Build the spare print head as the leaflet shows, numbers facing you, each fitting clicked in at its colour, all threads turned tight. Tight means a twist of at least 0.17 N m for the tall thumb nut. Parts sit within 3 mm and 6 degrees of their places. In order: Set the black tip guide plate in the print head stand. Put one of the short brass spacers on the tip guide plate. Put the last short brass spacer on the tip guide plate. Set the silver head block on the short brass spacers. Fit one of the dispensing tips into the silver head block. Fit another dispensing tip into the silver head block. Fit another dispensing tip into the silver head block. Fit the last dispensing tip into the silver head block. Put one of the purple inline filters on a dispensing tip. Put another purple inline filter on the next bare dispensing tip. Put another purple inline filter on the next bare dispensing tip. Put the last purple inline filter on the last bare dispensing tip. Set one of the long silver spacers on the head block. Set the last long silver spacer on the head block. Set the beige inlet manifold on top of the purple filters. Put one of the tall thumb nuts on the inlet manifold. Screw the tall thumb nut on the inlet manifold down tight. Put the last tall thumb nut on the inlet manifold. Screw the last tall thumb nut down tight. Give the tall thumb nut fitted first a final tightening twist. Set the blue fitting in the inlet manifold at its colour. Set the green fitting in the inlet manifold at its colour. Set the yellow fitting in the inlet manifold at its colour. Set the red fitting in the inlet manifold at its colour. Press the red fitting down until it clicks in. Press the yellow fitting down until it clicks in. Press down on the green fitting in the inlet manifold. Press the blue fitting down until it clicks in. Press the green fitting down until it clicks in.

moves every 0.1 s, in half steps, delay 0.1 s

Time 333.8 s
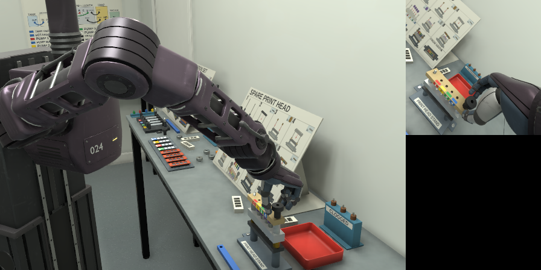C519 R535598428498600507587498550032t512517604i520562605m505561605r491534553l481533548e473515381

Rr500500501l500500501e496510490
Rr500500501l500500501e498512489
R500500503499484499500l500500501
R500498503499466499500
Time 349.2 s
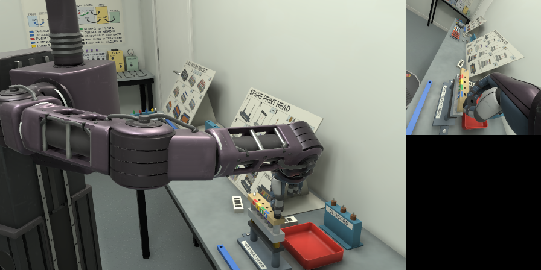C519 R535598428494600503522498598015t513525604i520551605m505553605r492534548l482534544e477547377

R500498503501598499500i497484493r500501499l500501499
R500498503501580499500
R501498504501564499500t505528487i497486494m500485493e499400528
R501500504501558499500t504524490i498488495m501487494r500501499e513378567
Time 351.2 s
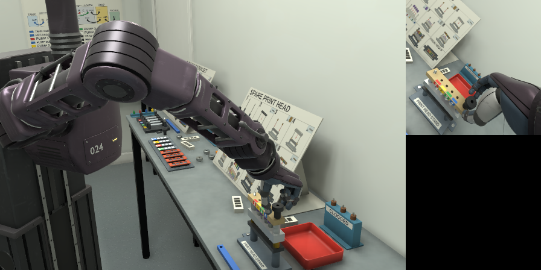C519 R535598428499600507587497549032t512517604i520562605m504561605r492534552l482534546e472516380

Rl500500501
R500500503500494500500t500500501r500500502l500500501
R500498503500476500500r500500502l501499503
R500500503500458500500
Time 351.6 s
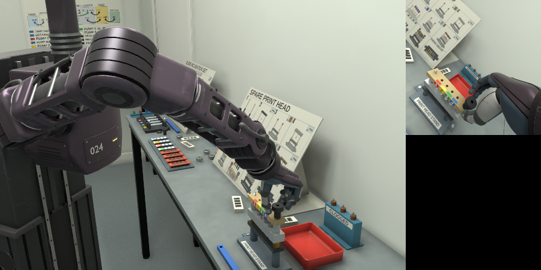C519 R535598428499600507586497552032t512517604i520562605m505561606r492533554l482533548e472518379

R500500500500448500500
R500500500500440500500
R500500503499422499500
R498500504499404499500e531578525
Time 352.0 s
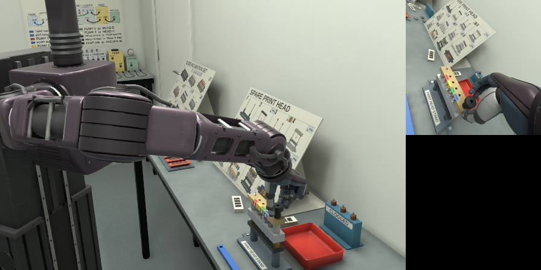C519 R535598427496600506563498578032t512517605i520562605m505561606r492533555l482532550e471535370

R498500504500394500500
R498498504501408499500
R497498506501444499500
R497500503500478500500
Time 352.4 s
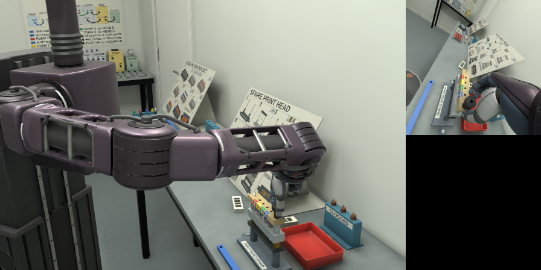C519 R535598428493600504505497600032t512517605i520562605m505561606r492533555l482532550e478548378

hold
R499500501
Rt500505500i500498501m500496500
Rt500506500i500496501m500494500
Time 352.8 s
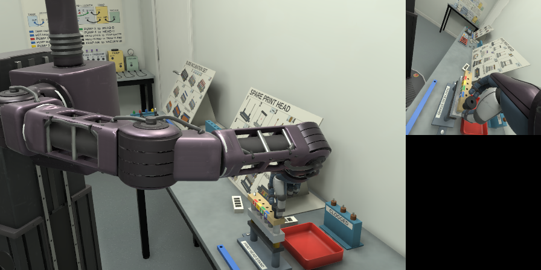C519 R535598428493600503501497600032t512517605i520562605m505561606r492533555l482532550e479549380

Rt500506499i500495500
Rt500506500i500493500m500494500
Rt500501500i500493500m500494500
Ri500494500m500494500
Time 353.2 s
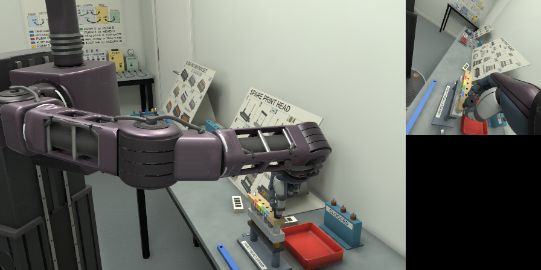C519 R535598428493600503501497600020t512522605i520555606m505554606r492533555l482532550e479549380

Rt500499499i500493499m500499499
Rt501507498i499497499m500496498
Rt502521493i498492497m499491495r500501498l500501499
Rt503529490i497489496m499486494r500500497l500500498
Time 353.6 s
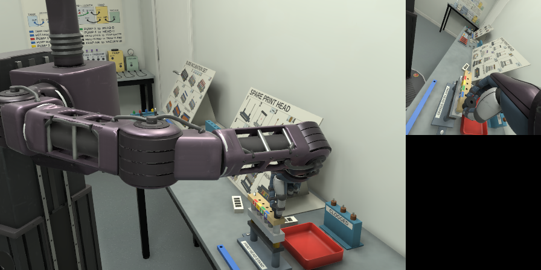C519 R535598428493600503501497600018t512522604i520551606m505552606r492533555l482532550e479549380

R499498501499500499500t503527490i498488495
Rt502525491r500500498l501500498
Ri498487495r500500498l501500498
Rr500500498
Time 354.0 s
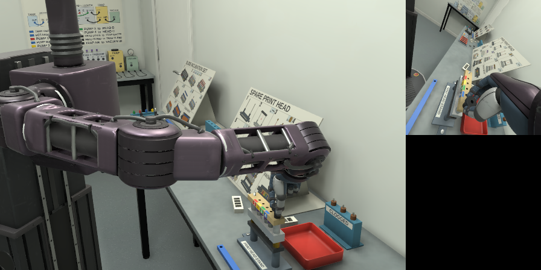C519 R535598428493600503501497600015t513524604i520551605m505552606r492534552l483533547e479549380

Ri498488496r500500498l500500498
hold
R500498503500502500500r500500498l500500498
R500500503500532500500e486486475
R499500501499568501500
R500500500499596501500t502529488i497487495m500485493r499501499l500501499
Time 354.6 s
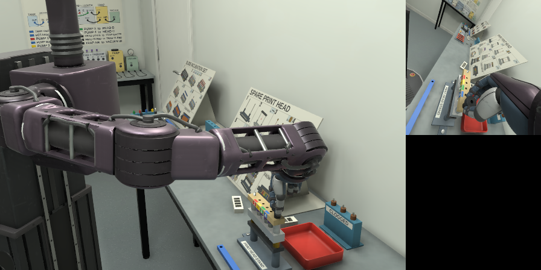C519 R535598428494600503513498599015t512524604i521550605m505552606r492533549l483533544e478548378

R500500500500602500500t505531486i496486494m499483491e459426459
R499498501501592499500t508534484i496485493m499481490
R500498503501576499500t510533484r500501499l500501499
R504500504501562499500i496484492
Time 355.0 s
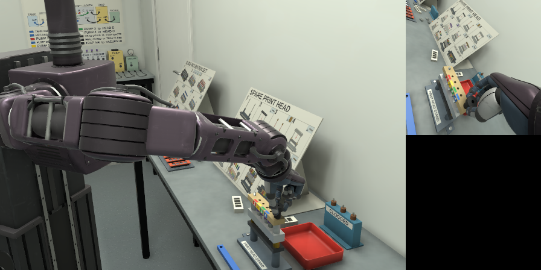C519 R534599428496600506569498573011t507526604i521549605m500550605r491534548l482534544e471535370

R503498503500552500500r500501499e512382573
R501498501500534500500
Rt512533484r500501499l500501500
hold
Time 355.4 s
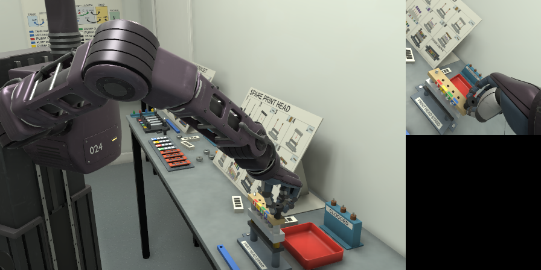C519 R534599428498600507587498550011t506526604i521549604m500550605r492535547l482535543e473516381

R501498499
Rt513532485
Rt506516495i498492497m504491496
Rt499500500i500499500m500500501e497506494
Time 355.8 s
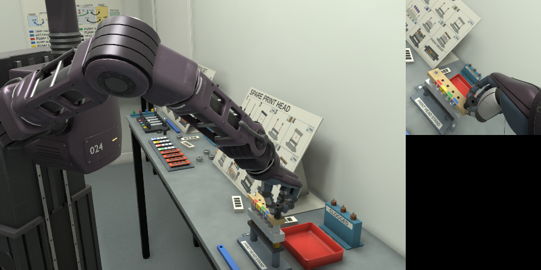C519 R534599428498600507587498550011t507526604i521549605m500550605r492536547l482535543e473515382

Rt499498500i500502500m499502500
Rt500496500i500504500m498504500
Rt503491500i500511500m499510499r500499502l500499501
Rt505492500i499512500m502509500r500499503l501498503
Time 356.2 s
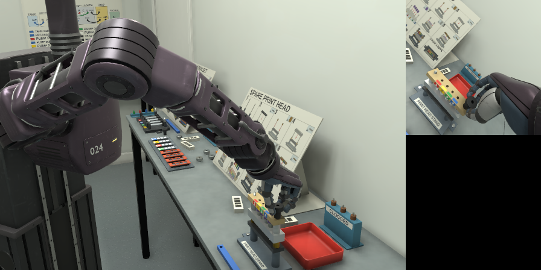C519 R535598428498600507587498549019t506522604i521553605m499553605r492536547l482535543e472516381

Rt505496500i498509500m503506500r500497504l501497504
Ri499502500m505502500r500499505l500499504
Re499502496
Rm503500500r500501503l500500502e499506493
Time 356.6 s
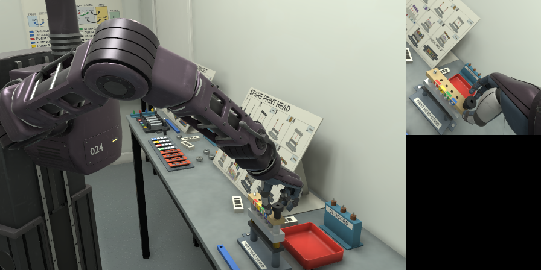C519 R535598428498600507587498549033t511516604i520562605m503561605r492533552l482533547e472516381

Rt501501500r500500502e498510489
Rr500500502l500500501e498512489
Rl500500501e496512487
Rl500500501
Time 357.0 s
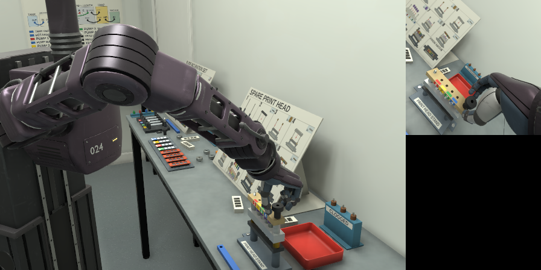C519 R535599428498600507587498549032t512517604i520562605m505561605r492534555l482533549e472517379

R498500504499486499500e495534474
R498500504499466499500
R500500503500452500500
R500498500501444501500
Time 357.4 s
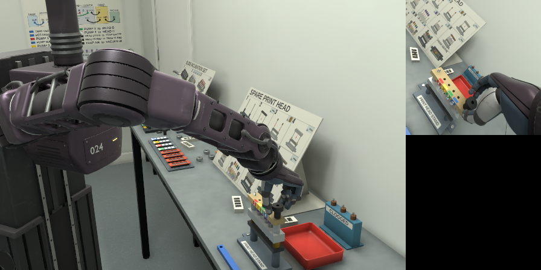C519 R535598428498600506580498560032t512517604i520562605m505561605r492534555l482533550e471524374

R500500500500426500500
R500500503500408500500
R500500506500398500500e541566541
R500498506501400499500
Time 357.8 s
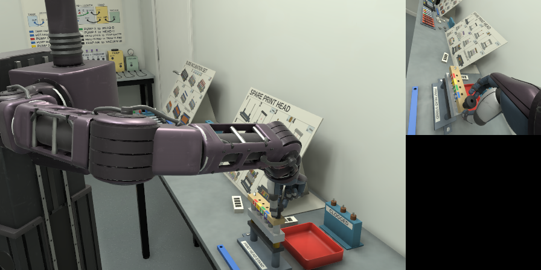C519 R535599427494600505540498592032t512517604i520561605m505561605r492534555l482533550e473543371

R498498504501430499500
R497498503501466499500
hold
hold
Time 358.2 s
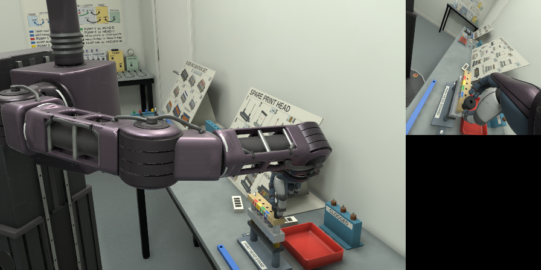C519 R535598428493600504501496600032t512517604i520561605m505561605r492534555l482533550e479549380

hold
hold
Rt500504500i500496500m500495500
hold
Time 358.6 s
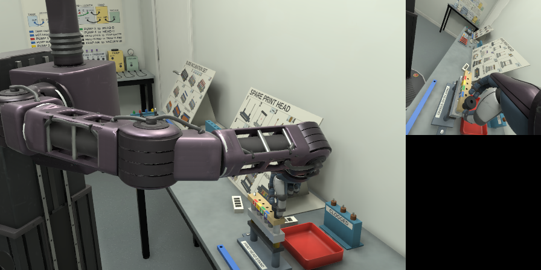C519 R535598428493600503501497600031t512517604i520561605m505561605r492534555l482533550e479549380

R499500501497500500500i500496500m500495500
Rt500503500i500496500m500495500
Ri500496500m500495500
Rt500503501i500496501m500497500
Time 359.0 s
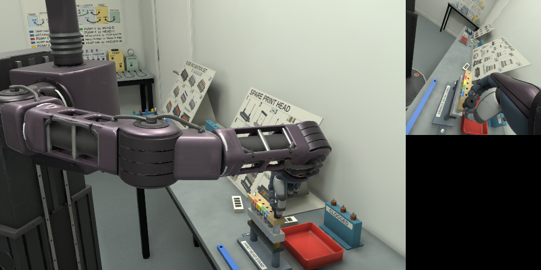C519 R535598428493600502501498600021t512522604i520556605m505555606r492534555l482533550e479548380

Rt500503500i500496500m500500499
Rt500499500i500495500
Rt500506499i499496499m500496499
Rt502521493i498489496m500488495r500500498l501500499
Rt503526490i497486494m500486494l501500498
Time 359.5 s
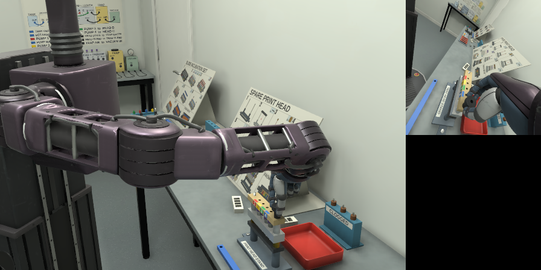C519 R535598428493600502500498600019t513522604i521553606m505555605r492534555l482533550e479548380

Rt503528488i497485494m499486493r500500497
Rt503529487i497485494m499485493l501500498
Rr500500498l500500498
Rr500500498
Rr500500498l500500498
R500498503500506500500
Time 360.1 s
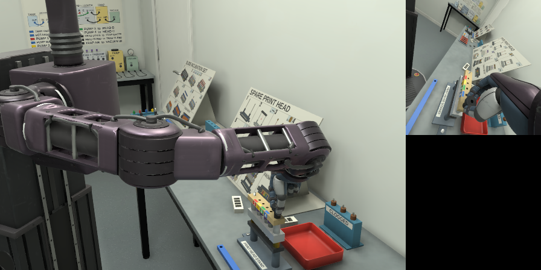C519 R535598428493600502500498600015t513525604i520552605m506553605r492534551l482533546e479549380

R500500503500540500500r500500498l500501498
R500500503500578500500
R499498501500600500500t505532485i497483493m498483492r500501498e452444441
R500500503499604499500t508535482i496481492m498481490l500501499
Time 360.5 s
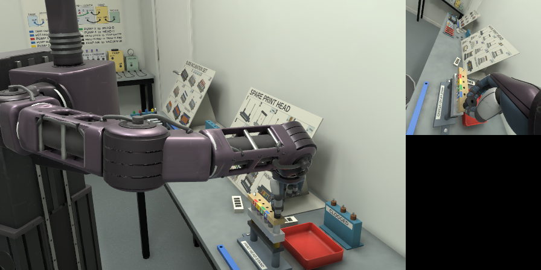C519 R534598428494600504532498595014t508526604i520551605m506554605r492534549l482534544e476547375

R503500503501590499500t512538479i496481491m499478488
R504498502501568499500t514537479i497480491r499501499e491412511
R501498501501550499500t516538478i499480490l500501499e503406536
R500498503500542500500t516531485i496486494m499483491
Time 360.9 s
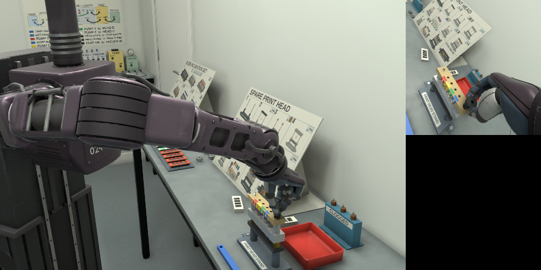C519 R535599428497600507577498564011t504527603i522549605m506552605r492535548l482535543e471531371

R499498501500542500500t517529486i496487494r500501499
R500498500500540500500t519534481i497484492m497480489e509432557
R497498503500526500500t520537478i495482492m494478487
Rt521537478i495483491m495477486
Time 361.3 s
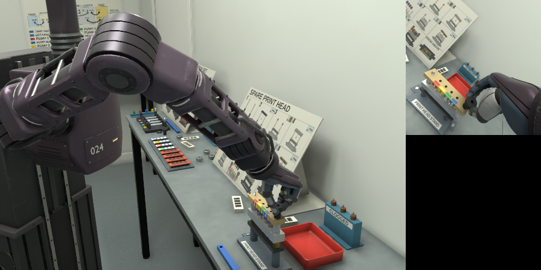C519 R535599428500600507590497543010t503528602i522548604m508553605r492536547l482535542e473514383

Rt522537478
Rt523537477i495483491
Ri496481491m499478488
hold
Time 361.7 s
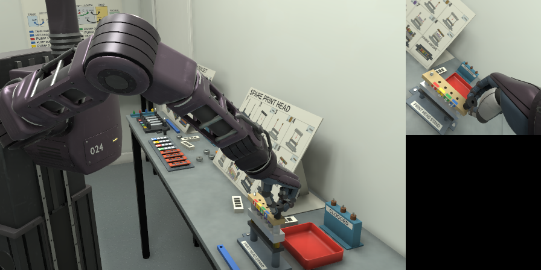C519 R535599428500600507591497541012t504527603i518551605m504552605r492536547l482535542e473514382

hold
Ri495479490
hold
Rt516535482i494481491m499481490
Rt508515495i497492497m499492496
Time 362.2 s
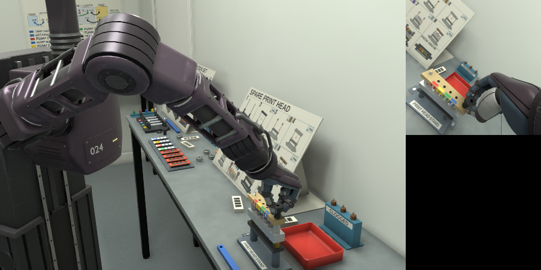C519 R535599427500600507591497541012t508527603i523550605m505552605r492536547l482535542e472514382

Rt499499500i498501500m501503501
Rt498496500i497503500m501508502
Rt499495500i498504500m501508502
Rt502487500i498512500m501517501r500499503l500499503
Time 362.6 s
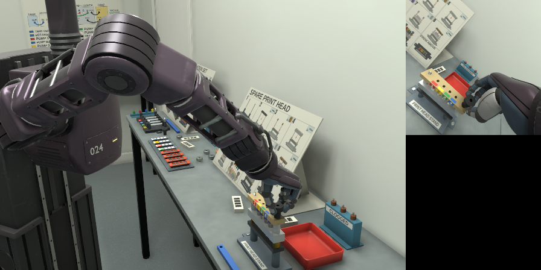C519 R535598427500600507592497540014t507525603i524553605m504551604r492536547l482535542e472514382

Rt505487500m502515500l500499502
Rt505491501i497508500m501507500r500498506l501498505
Rt503498501i498502500m500499500l500499502
Rt501502501r500500503l501498503
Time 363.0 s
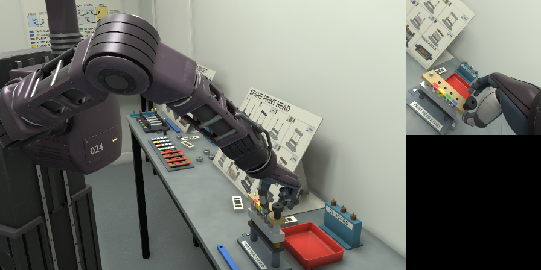C519 R535598428500600507591497540041t511512604i522564605m506567605r492535550l482534545e473514382

Rt501503500r500500502l500499502
Rr500500502e499504496
Rl500500501e498506491
Rr500500501l500500501e498510489
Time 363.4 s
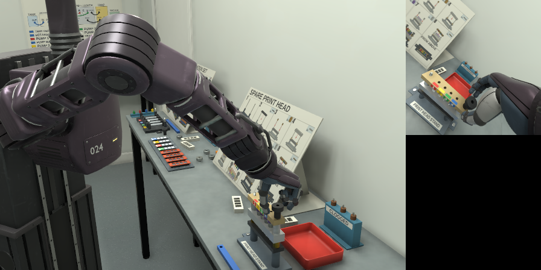C519 R535598428500600507592497540037t512514604i520564605m505564605r492534554l482532548e472514382

Re498510489
Re498512489
Rl501500501e498512489
Re498512489
